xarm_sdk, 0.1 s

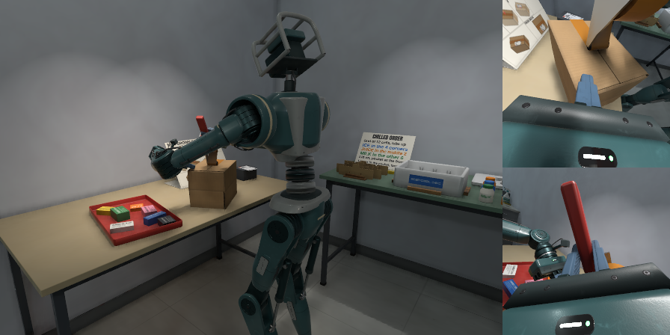R 461 44 382, 77 59 23, 36 -71 61, 22. L 526 74 207, -1 -90 -44, -100 2 -1, 0. Base. Camera -594 1007 552, 61 -76 -24, -78 -62 0
right.set_servo_cartesian([461.3, 44.0, 381.6, 69.0, -49.2, 143.6])
right.set_gripper_position(172)
left.set_servo_cartesian([526.3, 74.0, 207.5, -178.1, -64.1, -92.7])
left.set_gripper_position(0)
base.move(0.0, 0.0, 0.0)

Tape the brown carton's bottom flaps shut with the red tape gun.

right.set_servo_cartesian([431.6, 101.7, 355.1, 74.8, -42.9, 139.9])
right.set_gripper_position(4)
left.set_servo_cartesian([525.3, 74.4, 195.9, -179.7, -62.6, -91.4])
left.set_gripper_position(3)
base.move(0.2, 0.2, 0.0)
